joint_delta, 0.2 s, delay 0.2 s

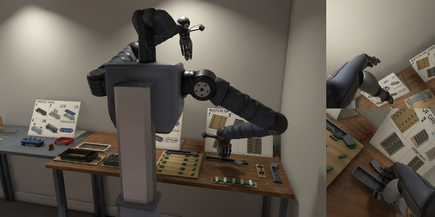R joints 11 63 -54 113 8 -49 70, 419 -303 60, 0 0 -100, 100 -4 0, 31, tips 15 23 124, 20 69 126, 3 68 126, -13 69 122, -28 65 109. L joints 112 -6 -70 52 64 -97 54, 614 -82 616, 0 0 -100, -100 0 0, 96, tips 15 12 123, 21 -106 124, 4 -106 125, -13 -107 122, -28 -104 102. Torso joints 842. Base. Camera -929 -317 705, 94 24 -25, 25 -97 -2

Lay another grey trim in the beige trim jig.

R580345460499487354457485t500518496i500489498m500494498r500498499l500501500 L501500501500500499500500 T499 B500500500
